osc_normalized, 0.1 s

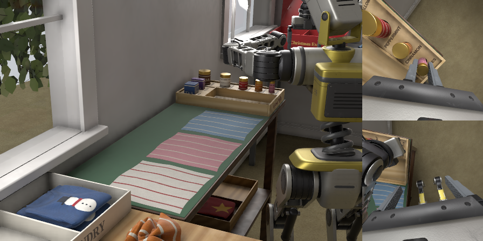R 465 14 272, 0 0 -100, 0 -100 0, 110. L 580 114 81, 18 1 -98, 10 -100 0, 25. Base. Camera -1559 476 678, 94 2 -34, 2 -100 1

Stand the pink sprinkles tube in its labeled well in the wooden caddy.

[0.000, 0.000, 0.000, 0.000, 0.000, 0.000, -1.00, 0.001, 0.001, -0.002, 0.000, 0.000, 0.000, 0.33, 0.000, 0.000, 0.000]
